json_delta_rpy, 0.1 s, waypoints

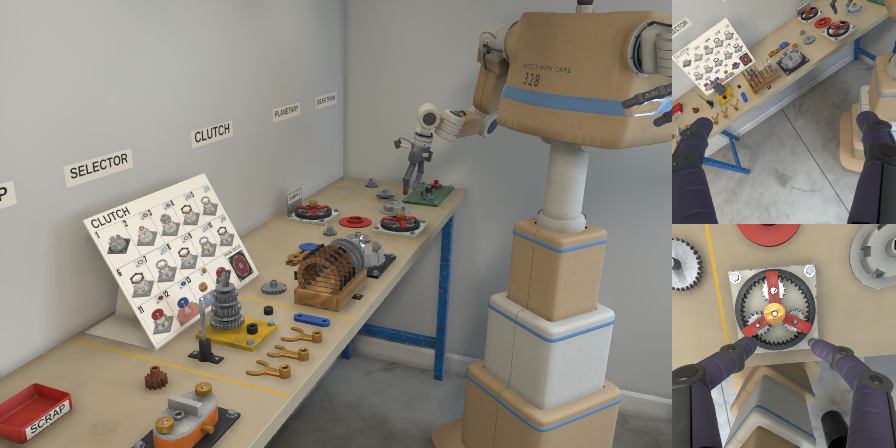R 218 -413 998, 11 -18 -98, -85 -53 0, 49, tips 0 -33 146, 0 33 147. L 248 386 1342, 36 -77 -53, -92 -21 -32, 126, tips 0 75 146, 0 -74 147. Base. Camera 1275 1130 1511, -43 -84 -32, -89 46 0

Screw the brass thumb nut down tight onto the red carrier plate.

{"right": {"position": {"x": -20.5, "y": 15.7, "z": 0.0}, "rotation": {"roll": -7.8, "pitch": -5.2, "yaw": 18.7}, "thumb": {"thumb_x": 0.0, "thumb_y": -0.2, "thumb_z": 0.0}, "index": {"index_x": 0.0, "index_y": 0.4, "index_z": 0.0}}, "left": {"position": {"x": 0.1, "y": -0.5, "z": 0.2}, "rotation": {"roll": 0.1, "pitch": -0.1, "yaw": 0.0}}, "base": {"forward": -0.1, "left": 0.9, "turn_left": 0.0}}
